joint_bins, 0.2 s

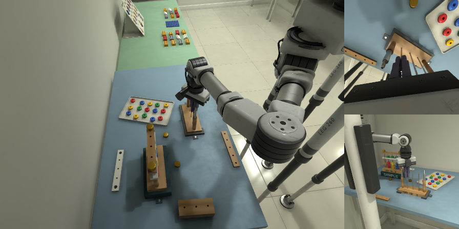R joints -57 95 94 137 89 84 56, 563 -63 916, 0 -1 -100, 71 -71 0, 4. Torso joints 668. Base. Camera 706 490 1521, -5 -66 -75, -99 12 -4

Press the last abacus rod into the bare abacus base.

128 127 130 128 130 127 128 0 128 128 128 128
